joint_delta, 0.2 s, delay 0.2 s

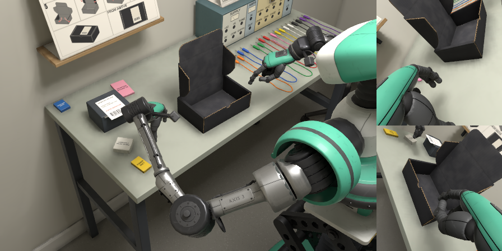R joints 42 63 -27 134 67 -71 18, 437 -148 983, 9 7 -99, 78 61 12, 0, tips 33 78 94, 29 109 121, 5 40 64, -10 37 59, -22 37 54. L joints 52 55 -30 92 91 -74 -36, 554 260 947, 5 -9 -99, -55 83 -11, 75, tips 15 -2 124, 24 -93 125, 7 -92 125, -10 -40 66, -22 -39 59. Torso joints 230. Base. Camera -211 848 1862, 53 -50 -68, -69 -73 0

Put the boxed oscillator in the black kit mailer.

R499500500500501501499500t500500500i500500500m500501500r500500500l500500501 L652380441184428440349497t500499500i500501500m500501500r500499500l501500501 B500500500
